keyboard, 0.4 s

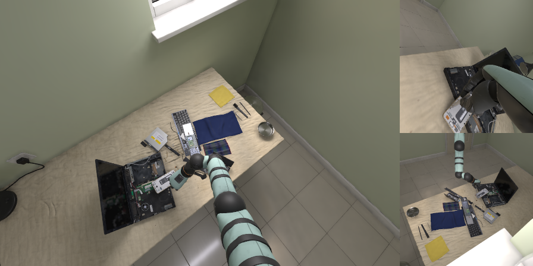R -125 916 77, -26 96 10, -63 -9 -77, 0, tips 15 38 123, 21 53 125, 5 50 123, -12 43 55, -28 40 51. Base. Camera 1777, 0 93 38, 100 0 0

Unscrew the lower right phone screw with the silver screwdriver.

> d1 f1 s2 i6 q15 l1
